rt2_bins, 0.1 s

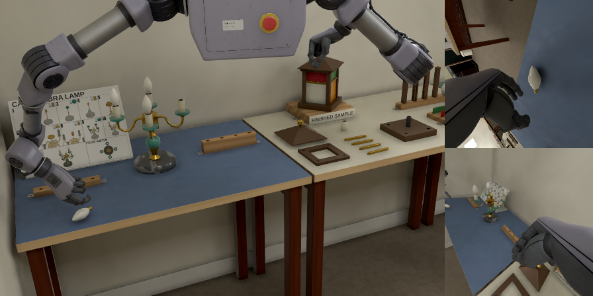R 395 -256 376, -21 25 -94, 66 75 5, 0, tips 15 41 124, 21 52 125, 5 49 125, -12 41 60, -27 39 55. L 86 529 89, 70 -51 -50, 72 46 53, 42, tips 15 -19 124, 23 -75 126, 5 -75 125, -11 -40 66, -27 -38 59. Base. Camera -1339 68 831, 92 1 -40, -1 -100 -5

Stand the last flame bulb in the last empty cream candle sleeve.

0 128 128 128 128 128 128 255 128 128 128 128 128 128 128 128 128 128 128 128 128 128 128 124 130 126 128 138 138 144 128 128 128 128 128 128 128 128 128 128 128 128 128 128 128 128 128 128
